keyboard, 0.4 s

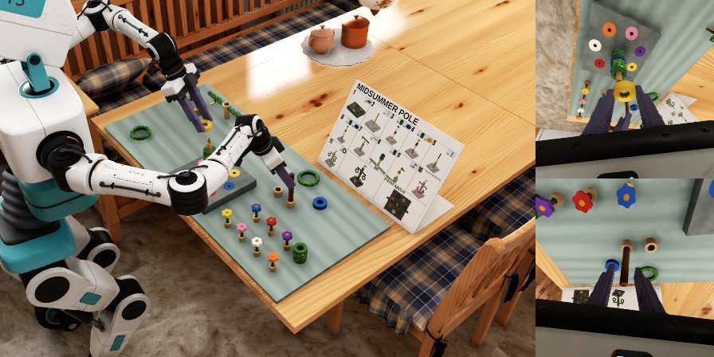R 60 1222 1329, 41 89 19, -41 0 91, 37. L -184 1112 1452, 41 90 -16, 36 0 93, 40. Base. Camera 1351, 0 68 74, 100 0 0

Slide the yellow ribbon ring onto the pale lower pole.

L> d8 f8 s13 x4
